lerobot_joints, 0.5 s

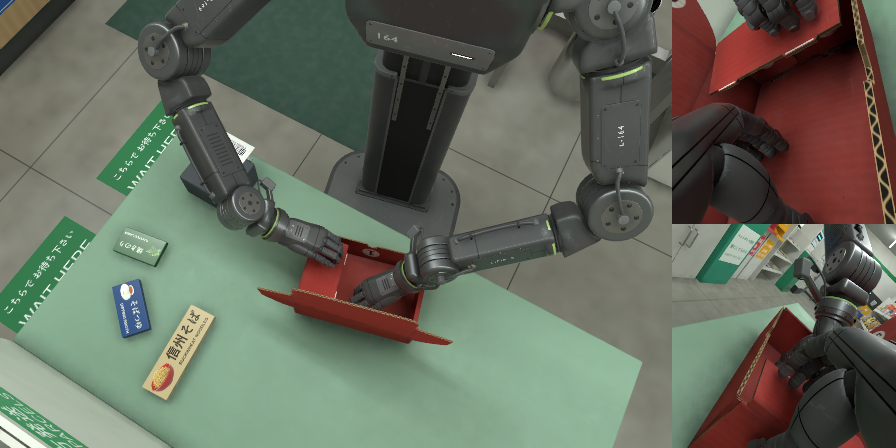R joints 25 47 -65 94 107 -42 -84, 359 -100 74, -1 30 -95, -3 95 30, 55, tips 13 5 104, 18 74 105, 3 72 106, -11 74 102, -23 73 92. L joints 36 32 -85 90 31 -32 17, 402 26 15, 0 -1 -100, -56 83 -1, 66, tips 12 -1 106, 17 -77 106, 3 -81 105, -11 -84 103, -23 -83 89. Torso joints 841. Base. Camera 687 18 1080, -36 -10 -93, -29 96 1
{"right_j1.pos": 25.4, "right_j2.pos": 47.3, "right_j3.pos": -65.0, "right_j4.pos": 94.2, "right_j5.pos": 106.8, "right_j6.pos": -42.0, "right_j7.pos": -83.6, "right_grip.pos": 69, "right_thumb_x.pos": 12.9, "right_thumb_y.pos": 5.1, "right_thumb_z.pos": 104.1, "right_index_x.pos": 17.8, "right_index_y.pos": 73.6, "right_index_z.pos": 105.3, "right_middle_x.pos": 3.1, "right_middle_y.pos": 72.5, "right_middle_z.pos": 105.8, "right_ring_x.pos": -10.6, "right_ring_y.pos": 74.0, "right_ring_z.pos": 101.8, "right_little_x.pos": -22.7, "right_little_y.pos": 72.6, "right_little_z.pos": 92.4, "left_j1.pos": 36.0, "left_j2.pos": 31.7, "left_j3.pos": -85.0, "left_j4.pos": 89.9, "left_j5.pos": 31.3, "left_j6.pos": -31.6, "left_j7.pos": 17.1, "left_grip.pos": 81, "left_thumb_x.pos": 12.2, "left_thumb_y.pos": -0.7, "left_thumb_z.pos": 105.7, "left_index_x.pos": 17.2, "left_index_y.pos": -77.1, "left_index_z.pos": 106.3, "left_middle_x.pos": 3.3, "left_middle_y.pos": -80.6, "left_middle_z.pos": 105.0, "left_ring_x.pos": -10.7, "left_ring_y.pos": -84.4, "left_ring_z.pos": 102.6, "left_little_x.pos": -23.1, "left_little_y.pos": -82.5, "left_little_z.pos": 88.6, "t1.pos": 840.9, "forward.pos": 0.0, "left.pos": 0.0, "turn_left.pos": 0.0}

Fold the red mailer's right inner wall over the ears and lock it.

{"right_j1.pos": 33.8, "right_j2.pos": 44.6, "right_j3.pos": -76.7, "right_j4.pos": 95.0, "right_j5.pos": 82.8, "right_j6.pos": -40.4, "right_j7.pos": -59.4, "right_grip.pos": 49, "right_thumb_x.pos": 13.0, "right_thumb_y.pos": 15.8, "right_thumb_z.pos": 104.1, "right_index_x.pos": 17.7, "right_index_y.pos": 61.8, "right_index_z.pos": 105.3, "right_middle_x.pos": 3.1, "right_middle_y.pos": 69.9, "right_middle_z.pos": 104.7, "right_ring_x.pos": -10.6, "right_ring_y.pos": 62.2, "right_ring_z.pos": 101.8, "right_little_x.pos": -23.2, "right_little_y.pos": 66.1, "right_little_z.pos": 92.1, "left_j1.pos": 35.3, "left_j2.pos": 31.2, "left_j3.pos": -85.4, "left_j4.pos": 87.8, "left_j5.pos": 31.1, "left_j6.pos": -29.9, "left_j7.pos": 16.5, "left_grip.pos": 91, "left_thumb_x.pos": 12.2, "left_thumb_y.pos": 2.3, "left_thumb_z.pos": 104.7, "left_index_x.pos": 17.9, "left_index_y.pos": -82.5, "left_index_z.pos": 105.5, "left_middle_x.pos": 3.3, "left_middle_y.pos": -82.6, "left_middle_z.pos": 105.1, "left_ring_x.pos": -10.6, "left_ring_y.pos": -84.5, "left_ring_z.pos": 102.5, "left_little_x.pos": -23.0, "left_little_y.pos": -83.8, "left_little_z.pos": 87.7, "t1.pos": 839.2, "forward.pos": 0.0, "left.pos": 0.0, "turn_left.pos": 0.0}
